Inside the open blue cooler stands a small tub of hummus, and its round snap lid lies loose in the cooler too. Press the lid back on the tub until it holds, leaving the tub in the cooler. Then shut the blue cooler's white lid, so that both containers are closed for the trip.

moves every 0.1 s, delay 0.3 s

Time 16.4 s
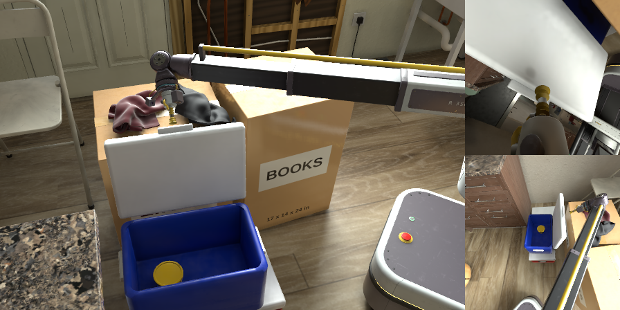C542 R459704508519554418552566555040e474674541

R506502477496500499500
R506497476497500499500
R507493474
R507492472
R507493471
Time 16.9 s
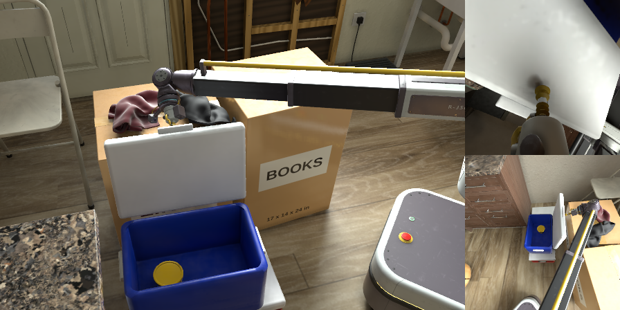C542 R461709499520546414553569550000e475684536

R507495472
R507496472
R507497472
R507499473
R507500472
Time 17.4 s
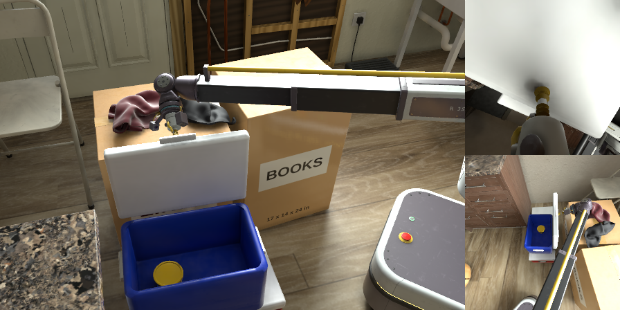C542 R464706486521545413554569549000e478682525

R507501471
R507502473
R506502478
R504502484
R502501491
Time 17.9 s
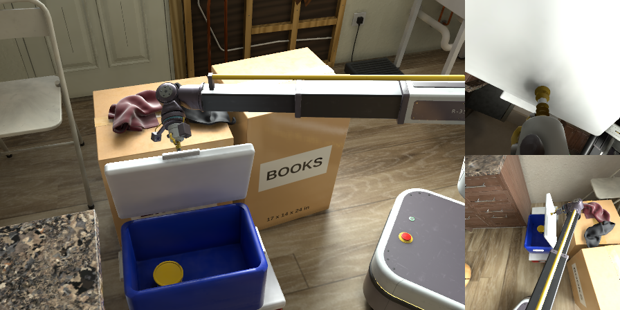C542 R468706472521545413554569549000e482682510

hold
hold
hold
hold
hold
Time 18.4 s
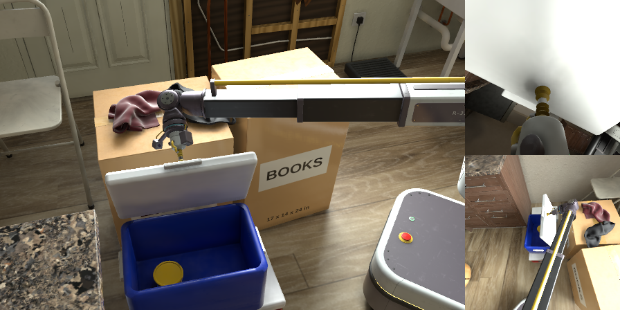C542 R469707467521545413554569548000e484683506

R500498501
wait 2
R502500491
R505503481501500501500
R508507469506500502500
R509511464512500503500
R510515462517500504500
R510517462519500505500
R510520463520500505500
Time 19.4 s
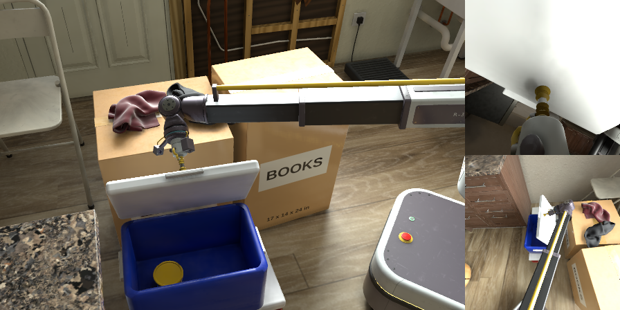C542 R471710458520551416552567553000e486682497

R509522465520500505500
R509525466520500505500
R509527468520500505500
R508530470520500506500
R508532472520500506500
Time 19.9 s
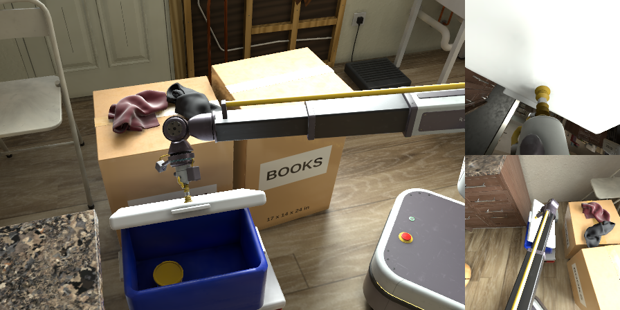C542 R475720441515576437548550572000e492681473

R507533475520500505500
R507535477520500505500
R506537479520500505500
R506538482520500505500
R505534485518500504500
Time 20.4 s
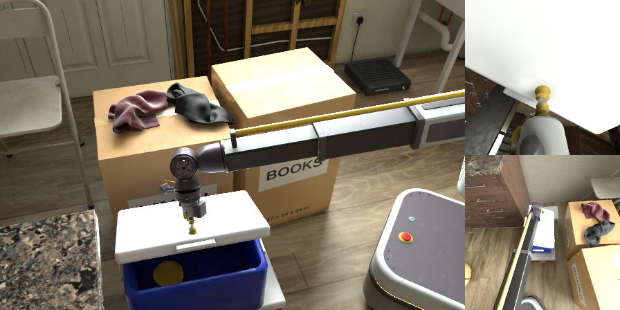C542 R478734430509592463545530584000e497685454

R504529489515500504500
R503522493511500503500
R503516495508500502500
R502510497505500501500
R502507498503500501500
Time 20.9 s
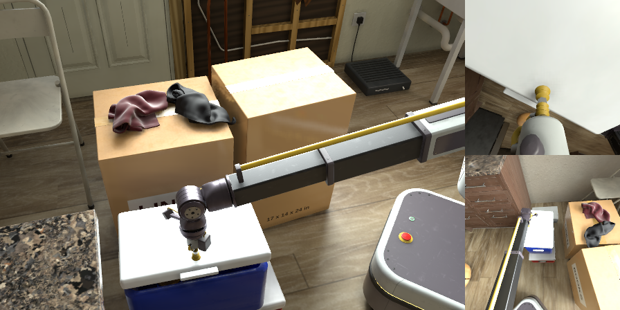C542 R479750423502600490544508590000e502696434

R502505498502500501500
R502504499502500501500
R502503499
R502502499502500500500
R502503499
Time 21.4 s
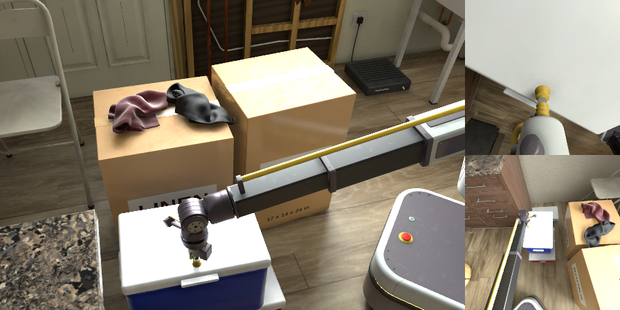C542 R479754422501600498544502590000e503701429

R502503499
hold
R502500499
hold
hold
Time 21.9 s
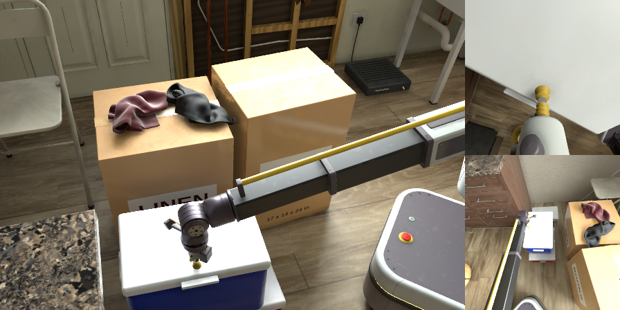C542 R479756422500600500544500590000e503702428

R502500499500500500530
hold
hold
hold
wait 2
R500494500
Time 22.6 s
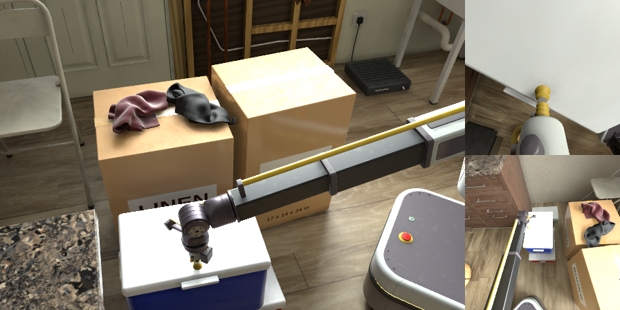C542 R480756421500600500544500590040e503702428

R501483501
R504468501
R509455503
R516448504
R523446507
R525454507
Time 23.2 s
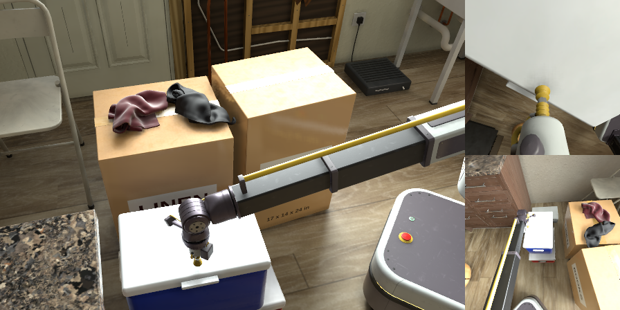C542 R480750421500600500544500590040e504697428

R523466507
R516480504
R508491502
hold
hold
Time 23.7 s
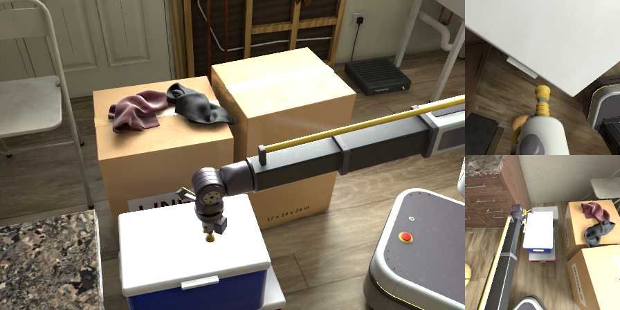C542 R490728424500600500544500590040e514677431

hold
hold
R500501500
hold
hold
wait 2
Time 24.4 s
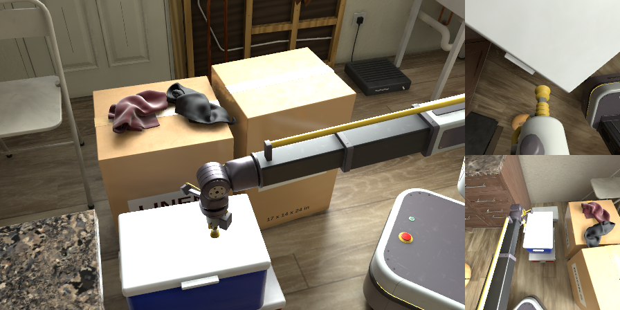C542 R492726425500600500544500590040e516676431

hold
hold
hold
hold
hold
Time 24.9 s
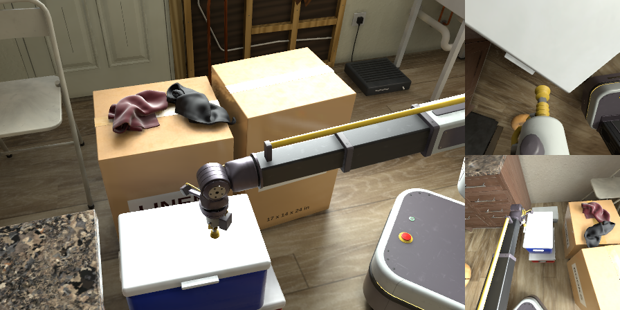C542 R492726424500600500544500590040e516676431

hold
hold
hold
hold
hold
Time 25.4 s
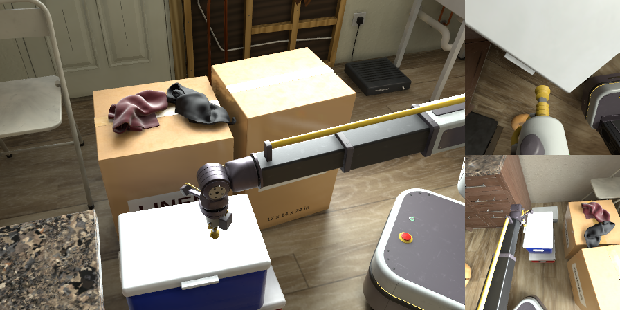C542 R492726424500600500544500590040e516676431

done
